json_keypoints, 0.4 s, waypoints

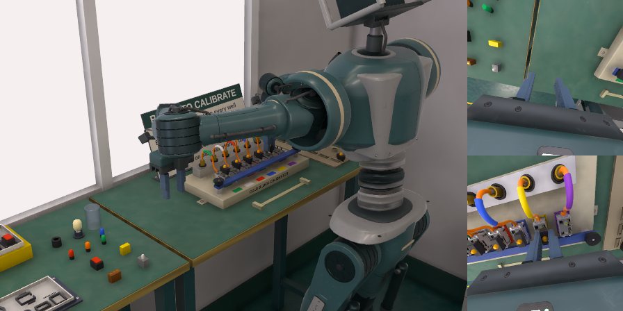R 438 -106 83, 0 0 -100, -1 -100 0, 14. L 365 358 126, 0 0 -100, 2 -100 0, 40. Base. Camera -692 1211 849, 64 -65 -42, -71 -70 0
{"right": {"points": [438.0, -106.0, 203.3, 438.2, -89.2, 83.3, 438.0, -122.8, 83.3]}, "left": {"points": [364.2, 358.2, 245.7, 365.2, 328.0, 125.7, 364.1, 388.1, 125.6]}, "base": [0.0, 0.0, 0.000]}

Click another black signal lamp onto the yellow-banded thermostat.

{"right": {"points": [437.7, -106.1, 199.5, 437.9, -96.1, 79.5, 437.8, -116.1, 79.5]}, "left": {"points": [363.9, 358.4, 245.9, 365.0, 328.1, 125.9, 364.0, 388.1, 125.8]}}
